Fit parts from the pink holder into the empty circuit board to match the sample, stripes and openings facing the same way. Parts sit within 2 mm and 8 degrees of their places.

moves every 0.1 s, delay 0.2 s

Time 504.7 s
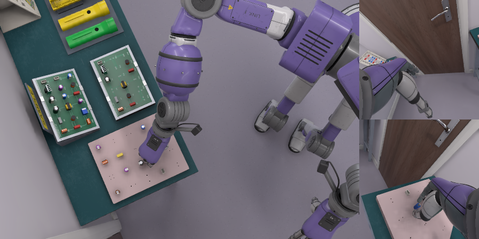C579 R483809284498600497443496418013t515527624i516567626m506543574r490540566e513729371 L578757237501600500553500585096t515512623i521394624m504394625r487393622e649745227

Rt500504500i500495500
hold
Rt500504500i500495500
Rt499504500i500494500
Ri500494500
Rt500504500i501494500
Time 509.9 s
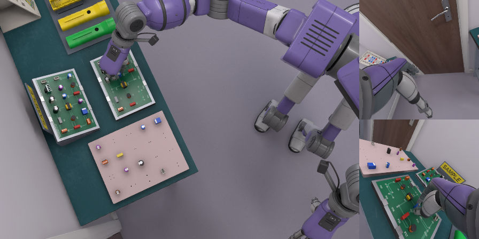C579 R453807348497600496441496420002t515534625i516557626m506543569r490541561e532779398 L578757237501600500553500585096t515512623i521394624m504394625r487393622e649745227

hold
hold
R500501500t500503499i500498499
Rt501500500i500499500
R500501500t500499500i500501500
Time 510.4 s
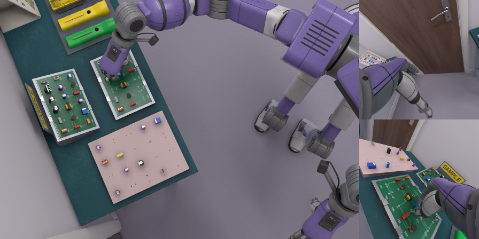C579 R453807348497600496441496420002t515534625i516557626m506543569r490541561e532779398 L578757237501600500553500585096t515512623i521394624m504394625r487393622e649745227

Rt500498500i500501500
Rt500498500i500502500
R500500500t500497500i500503500
R500497500t500493499i499509499m500500502r500499502
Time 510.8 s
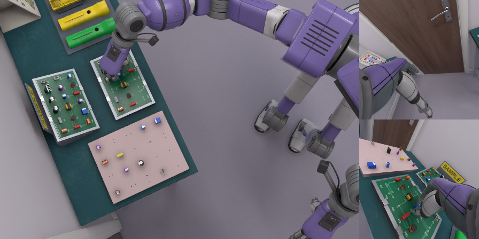C579 R453807348497600496441496420004t515532625i516558626m506543569r490541561e532779398 L578757237501600500553500585096t515512623i521394624m504394625r487393622e649745227

R500492500t500496499i499507499r500499503
R501485498t500499500m500500502r500499503
R503481494500498500500t500501500m500500502r500500502
R509485481500492500500m500500502r500500502
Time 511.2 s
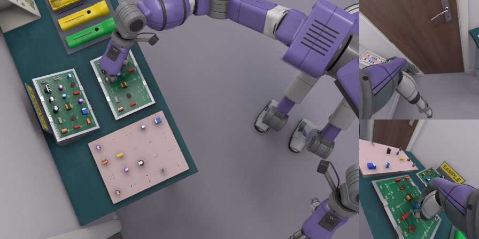C579 R453806348498600496441496420013t515527624i515565626m506543570r490541563e531779398 L578757237501600500553500585096t515512623i521394624m504394625r487393622e649745227

R516493466500486500500m500500502
R522498453500481500500i500499500m500500502
R527499444500477500500
R528499441500475500500
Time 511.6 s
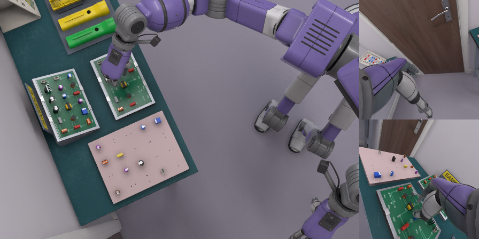C579 R456800341498600496449496414012t515528624i515567625m506543573r490540566e529776397 L578757237501600500553500585096t515512623i521394624m504394625r487393622e649745227

R528500442499476500500
R523500451499480500500
R519500460499484499500e485475486
R516500466499486499500
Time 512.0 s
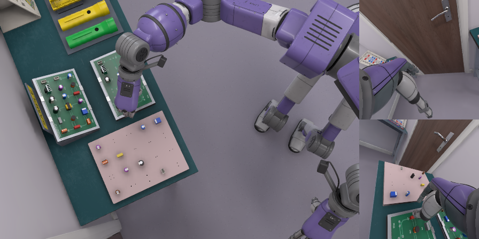C579 R468800317499600497481496402012t515528624i515566625m506543574r490540566e522769391 L578757237501600500553500585096t515512623i521394624m504394625r487393622e649745227

R516500467499486500500e490502477
R517500463498485500500e493525466
R519500459499484500500
R521500453499481500500
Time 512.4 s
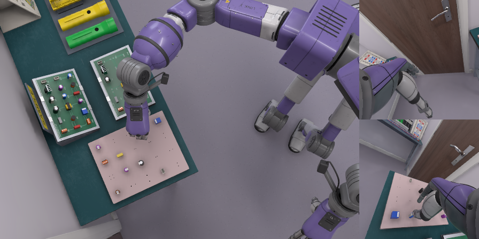C579 R475800302500600497503497400012t515528624i515566625m506543574r490540566e517763384 L578757237501600500553500585096t515512623i521394624m504394625r487393622e649745227

R524500448500479500500
R522502453500481500500
R517506466500486500500
R509514482500492500500
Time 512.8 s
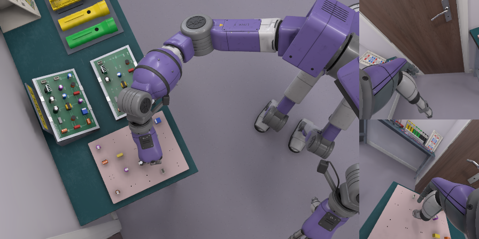C579 R484800282502600496530496405012t515528624i515566625m506543574r490540566e514773363 L578757237501600500553500585096t515512623i521394624m504394625r487393622e649745227

R504522492
R500521499
R500515501
R500508501
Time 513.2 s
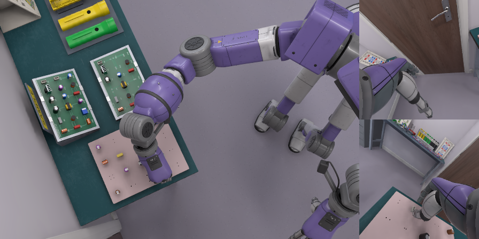C579 R489806272502600497543496410012t515528624i515566625m506543574r490540566e515776352 L578757237501600500553500585096t515512623i521394624m504394625r487393622e649745227

R500504500
hold
hold
Ri500499500
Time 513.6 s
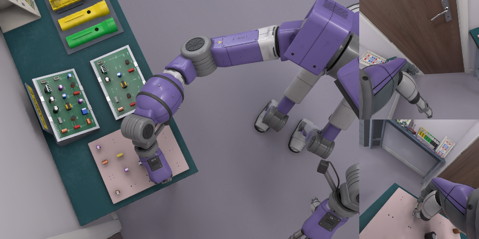C579 R489810272502600497543496410012t515528624i515566625m506543574r490540566e515778353 L578757237501600500553500585096t515512623i521394624m504394625r487393622e649745227

Rt500505500i500495500
hold
Ri501494500
Rt500504500i501494500
Rt500504500i501494500
Rt500502499i500497499
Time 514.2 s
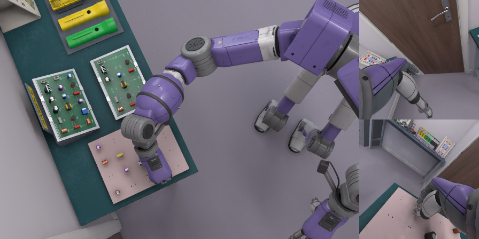C579 R489810272502600497543496410005t515532624i516561626m506543574r490540566e515778353 L578757237501600500553500585096t515512623i521394624m504394625r487393622e649745227

Rt500507498i501493497m500500498r500500497
R500501500m500500497
Rt500508498i501492498m500500497r500500497
R500501500t501508498i501492498m500500497r500500497
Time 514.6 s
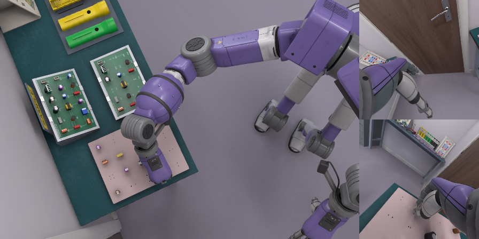C579 R489810272502600497543496410004t515533624i516559626m506543574r490540565e515778353 L578757237501600500553500585096t515512623i521394624m504394625r487393622e649745227

R500498500m500500497r500500497
R500492500m500500497r500500497
R499482502499501500500
R498472504499502500500m500500497r500501498
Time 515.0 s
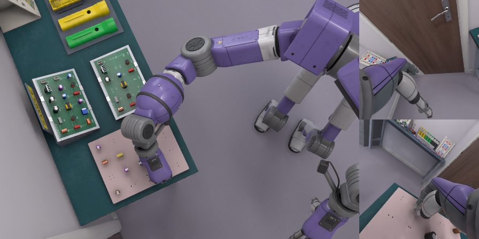C579 R489810272502600497543496410003t515533624i516559626m507544570r490540561e515778353 L578757237501600500553500585096t515512623i521394624m504394625r487393622e649745227

R492475516500508500500
R484487533500517500500
R477496548500524500500m500501498r500501499
R475499555500527500500e505474566
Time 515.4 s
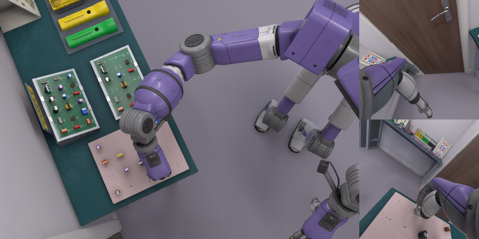C579 R487800277502600496535496406003t515533624i516559626m507544566r490541558e514774361 L578757237501600500553500585096t515512623i521394624m504394625r487393622e649745227

R477500549500524500500e507464560
R481499539500520500500e508470544
R485500532500517499500e510494527
R485501532501516499500e514518518
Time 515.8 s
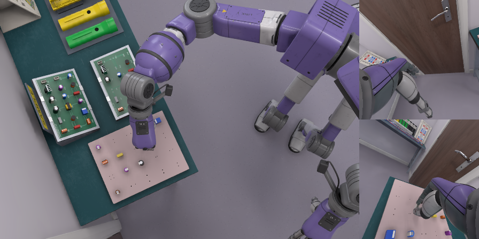C579 R478800296500600495503495400004t515533624i516559626m507545564r490542558e516765381 L578757238501600500553500585096t515512623i521394624m504394625r487393622e649745227

R480502542501521500500e518528518
R475501553501526500500e522529520
R474501558501529500500
R473501559501529500500
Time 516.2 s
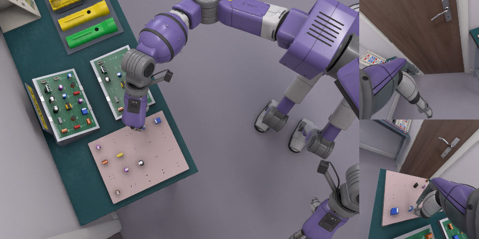C579 R471799310499600495477495403004t515533624i516559626m507545564r490542558e522769390 L578757237501600500553500585096t515512623i521394624m504394625r487393622e649745227

R473502557501529500500
R473502557501529500500
R473502557501529500500
R474502556502528499500
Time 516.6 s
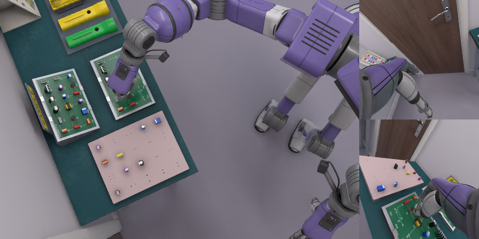C579 R459799334497600495439494421004t515533624i516559626m507545564r490542558e530778397 L578757237501600500553500585096t515512623i521394624m504394625r487393622e649745227

R477504549501525499500
R482507538501519500500
R490512521501511500500
R496515508
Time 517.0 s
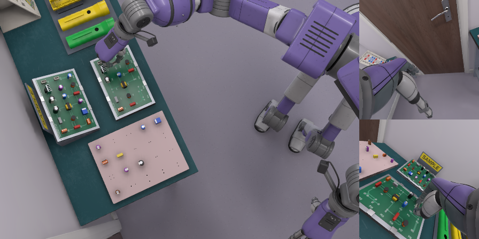C579 R449800357496600497413495450004t515533624i516559626m507545564r490542558e534780400 L578757237501600500553500585096t515512623i521394624m504394625r487393622e649745227

R500514501501501500500
R501509500
R501505500
R500503500
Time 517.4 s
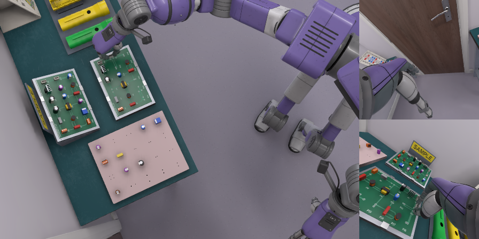C579 R446804363496600498409495459004t515533624i516559626m507545564r490542558e535782400 L578757237501600500553500585096t515512623i521394624m504394625r487393622e649745227

hold
hold
hold
R499501500
